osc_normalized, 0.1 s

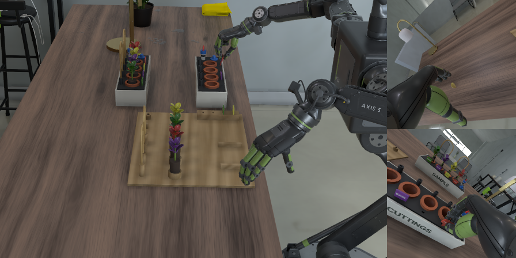R 401 -651 110, 24 -2 -97, 97 -1 24, 0, tips 15 38 124, 24 52 125, 7 53 125, -10 43 56, -22 42 51. L 366 421 259, 1 0 -100, -96 -26 -1, 96, tips 15 12 123, 21 -106 124, 4 -106 125, -13 -107 122, -28 -104 102. Base. Camera 576 1563 1008, -3 -87 -49, -100 1 3

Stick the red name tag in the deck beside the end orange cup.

[0.011, 0.003, -0.002, -0.005, 0.063, -0.001, 1.00, 0.000, 0.000, 0.000, 0.000, 0.000, 0.000, 0.000, 0.000, 0.000, 0.000, 0.000, 0.000, 0.000, 0.000, 0.000, 0.000, 0.000, 0.000, 0.000, 0.000, 0.000, -1.00, 0.000, 0.000, 0.000, 0.000, 0.000, 0.000, 0.000, 0.000, 0.000, 0.000, 0.000, 0.000, 0.000, 0.000, 0.000, 0.000, 0.000, 0.000]
